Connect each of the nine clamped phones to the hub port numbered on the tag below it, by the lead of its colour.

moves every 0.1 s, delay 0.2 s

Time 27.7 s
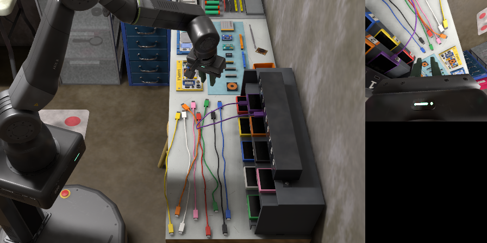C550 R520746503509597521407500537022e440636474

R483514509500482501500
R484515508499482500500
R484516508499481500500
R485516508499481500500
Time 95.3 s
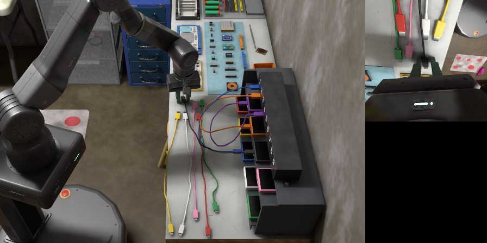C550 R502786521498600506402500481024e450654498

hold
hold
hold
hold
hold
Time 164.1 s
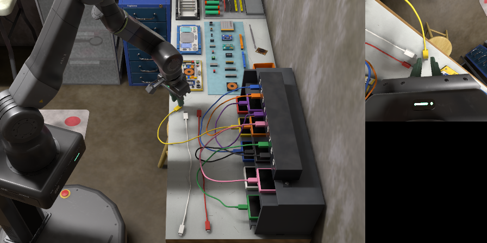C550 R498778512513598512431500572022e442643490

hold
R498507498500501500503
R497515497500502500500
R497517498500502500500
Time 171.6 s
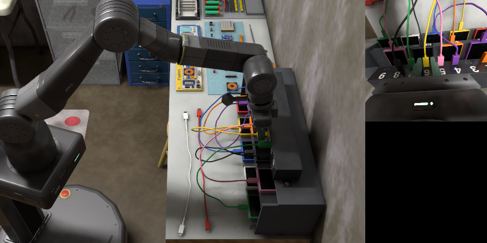C550 R558741445514599500500500600022e463651455

hold
R495490499500501500500
R492480499500503500500
R488471499500509499500
R485468497500515499500
R480468493500518498500
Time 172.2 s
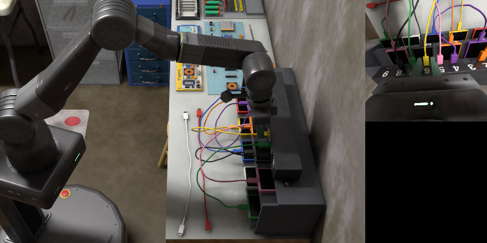C550 R556736445515599499504500600022e459647455

R476472489500518498500
R472484482499518499500
R471497476499519499500
R472508474499519498500
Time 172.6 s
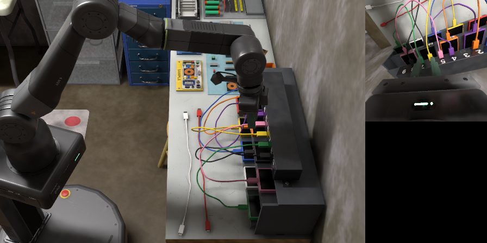C550 R546723440516598494533500594022e448638454

R472513474499519498500
R474517475499519499500
R475519475499519499500
R477521475499518499500
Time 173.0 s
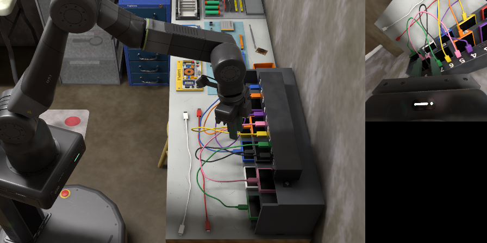C550 R535727430517598489556500583022e441633451

R477521475499518498500
R477522476498519499500
R478523477498519499500
R479524477498518499500
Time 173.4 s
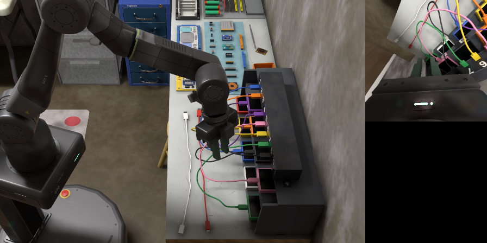C550 R525737420514597483577500564022e440632448

R479524477498518499500
R479525477498519499500
R479526478498519499500
R480527479498519499500
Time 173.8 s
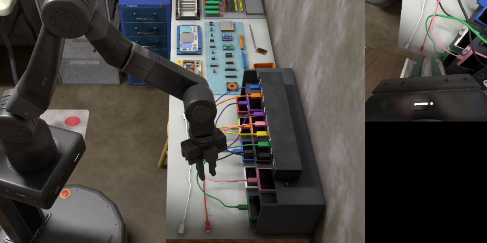C550 R516748410510597477592500539022e442634444

R481527479498519500500
R482528480499518500500
R483529481499518500500
R484528483498517500500
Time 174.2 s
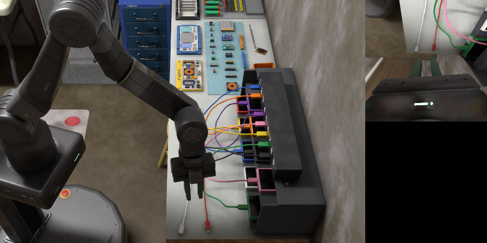C550 R508760400503596472599500511022e448638440

R487526487498515500500
R490522491498513500500
R494518494499510500500
R496513497499506500500
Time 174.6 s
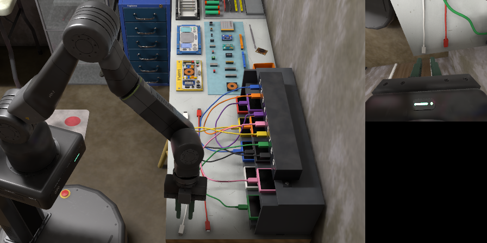C550 R502772394496595471599500486022e455644435

R498508499499503500500
R499505500
hold
R499500500
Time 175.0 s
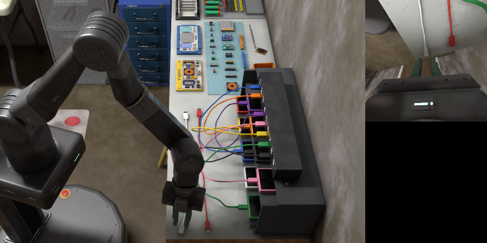C550 R501778392493595470598500478022e458647434

hold
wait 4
R500499501
hold
hold
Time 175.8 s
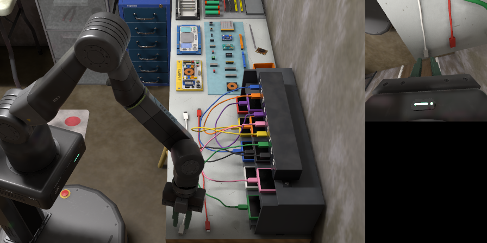C550 R501778392493595470598500478022e458647434

hold
R500508501
R500516502
R500518502
R500514501
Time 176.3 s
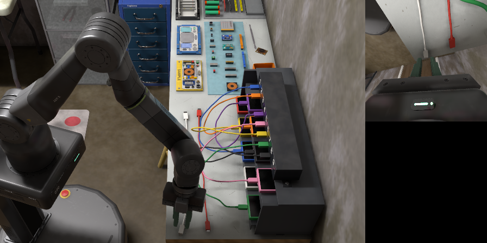C550 R501782393493595470598500478022e461650434

R499508500
R499502500
hold
R499499500500500499478
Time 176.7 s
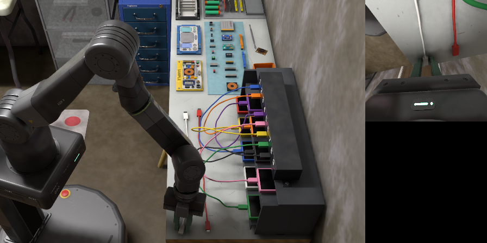C550 R501786393493595470598500478022e463652434

hold
hold
hold
hold
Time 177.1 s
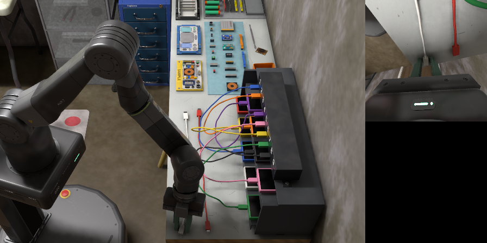C550 R501786393494595470598500478022e463652434

hold
hold
hold
R499491501500499500500
R499482503500497500500
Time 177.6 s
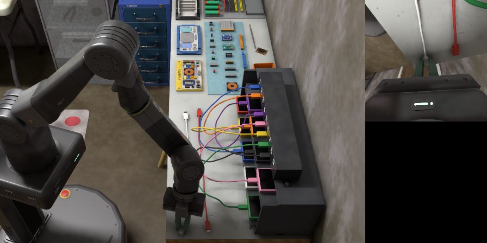C550 R501786393494595470598500478012e463652434

R498476506500491500500
R498473509500485500500
R498472511500482500500
R499473512500481500500
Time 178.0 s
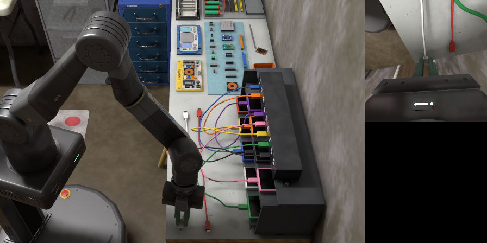C550 R501776395498595469600499491012e456645436

R501474514500481500500
R502474516500481501500
R503474516500481500500
R504476517500482500500
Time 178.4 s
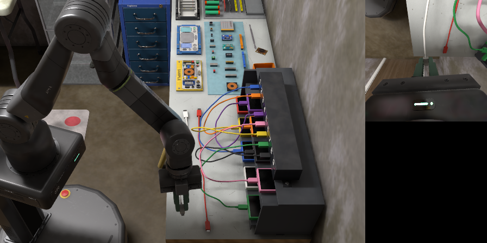C550 R502765401506595469598500520012e446637441

R506478518500482500500
R509479519500481500500
R512481520501481500500
R515484520501481500500
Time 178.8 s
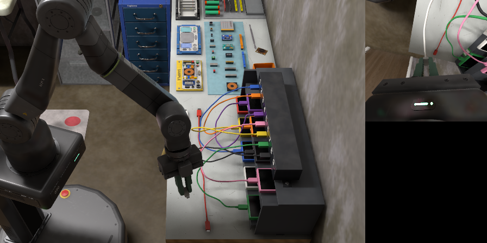C550 R505755409515595472588500547012e438631445

R518489520500481500500
R520494519500481500500
R522499518500481500500
R523504516500482500500
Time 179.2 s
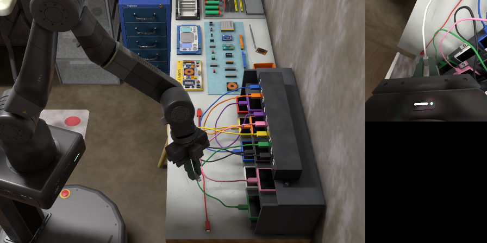C550 R513750418522595478571500571012e436630448

R523509514500482500500
R523512512500481499500
R522515510500481499500
R521518509500481500500
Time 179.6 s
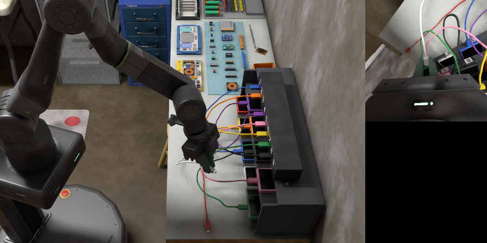C550 R525755425528595486545500589012e443634449

R520519507500481500500
R519520506500481500500
R517520505501481499500
R515520504501483499500
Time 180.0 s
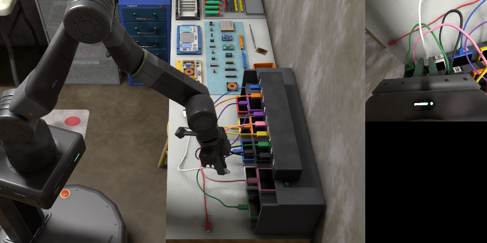C550 R533763427530595493521501598012e453641448

R512518503500487500500
R510516503500491500500
R508513502
R505510501
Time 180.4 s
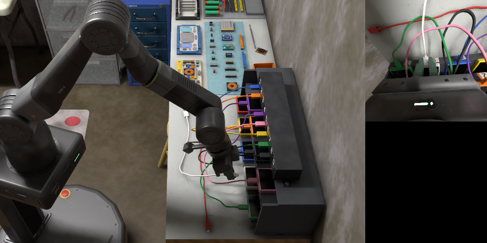C550 R539771429531595500501500600012e460648447

R503506501
R501502501
hold
hold
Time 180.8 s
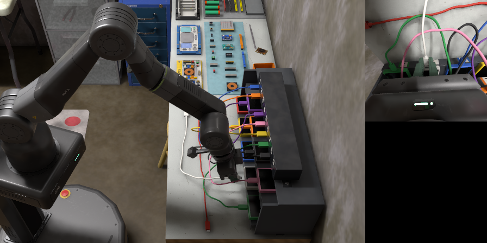C550 R541774430531595500500500600012e463650447

hold
R502500499
R504500499
R504500500
R503499500
R503499500
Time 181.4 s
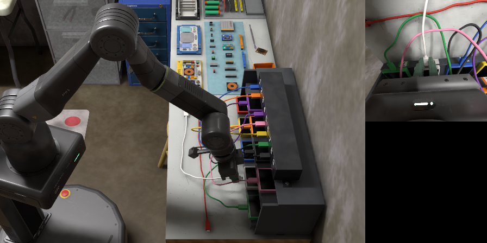C550 R543775430531595500500500600012e463651447

R505500500
R506500500
R508500500
R509500500
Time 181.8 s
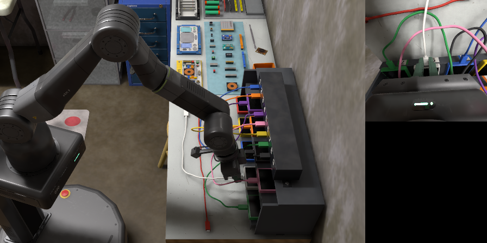C550 R545774430531595500500500600012e464652447

R511500500
R512500500
hold
hold
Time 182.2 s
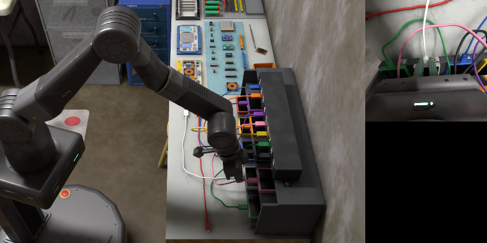C550 R545774430529596501500500600012e465653447

hold
hold
R507500500
R503500500
R501500500
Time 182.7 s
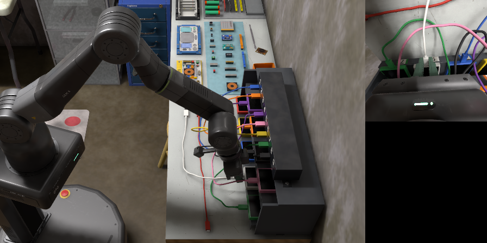C550 R545774430530596500500500600012e465653447

R499500500
R498500500
hold
hold
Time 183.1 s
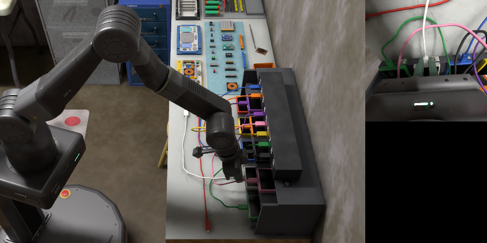C550 R545774430531595500500500600012e464652447

hold
R498500500500500500510
hold
hold
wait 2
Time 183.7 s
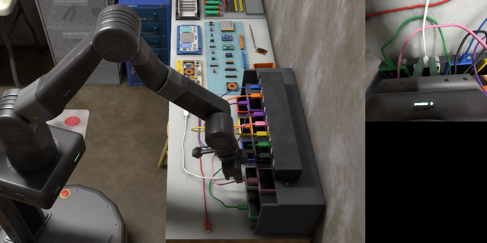C550 R544775430532595500500500600022e464652447

hold
R496491498500499500500
R491481497500497501500
R483470494500493501500
R477462492500488501500
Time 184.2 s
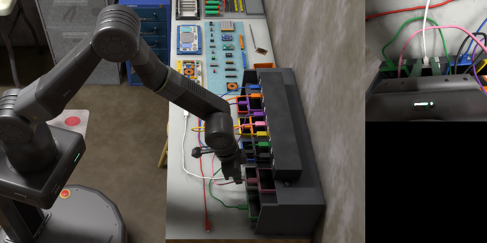C550 R544772429531595501499500600022e462649447

R471459492500485501500
R467460494499484502500
R464462499499483502500
R461465505500483502500
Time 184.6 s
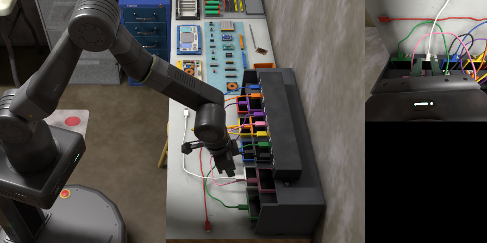C550 R533756426529595506480500598022e447637444

R459470512500484502500
R459474520499484502500
R462481530499484502500
R466488537499484502500
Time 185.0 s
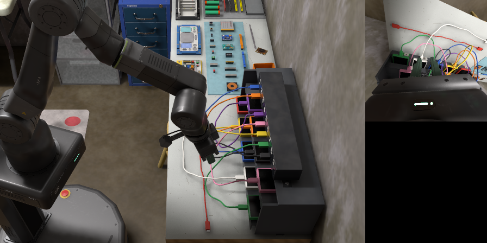C550 R516742430525596512457500590022e430627446

R471496543499483502500
R476501547500483501500
R482506548500484501500
R487510549499484501500
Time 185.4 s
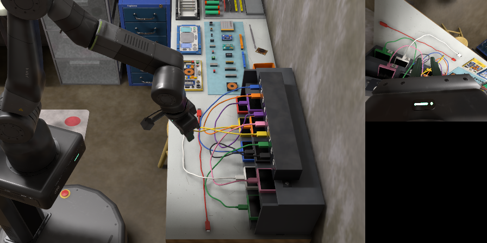C550 R503738447519597516435501576022e419623451

R491514549499484501500
R494517549499484501500
R498520548499484501500
R501522547499484501500
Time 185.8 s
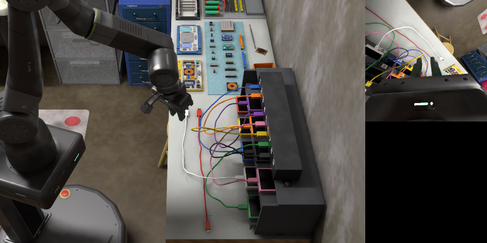C550 R498743468514597518419501558022e421624459

R503525544499484501500
R505528542500483501500
R507531539500484501500
R509533536499485500500
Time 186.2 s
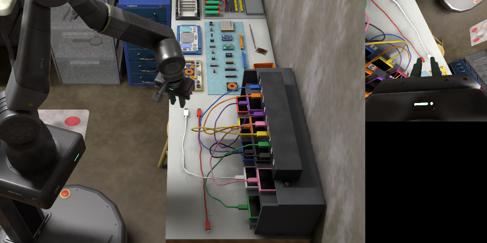C550 R499755491506598519406500534022e432630470

R509533529499486500500
R507532521499487500500
R505528513500489499500
R503524508500492499500
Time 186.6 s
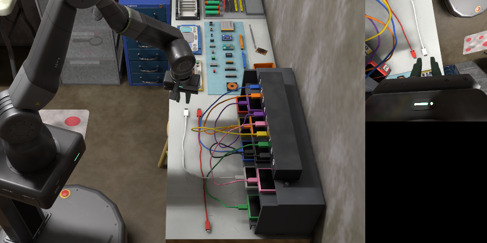C550 R503770504502598517401500512022e444641481

R501516503500495500500
R500510501500497500500
R500504499
R499502499
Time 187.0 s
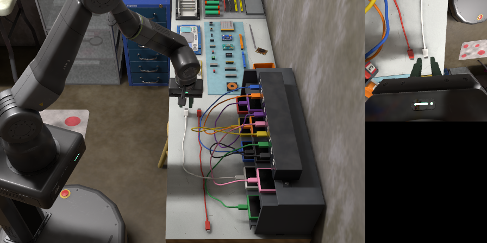C550 R505778507500599517400500504022e449646484

hold
hold
hold
hold
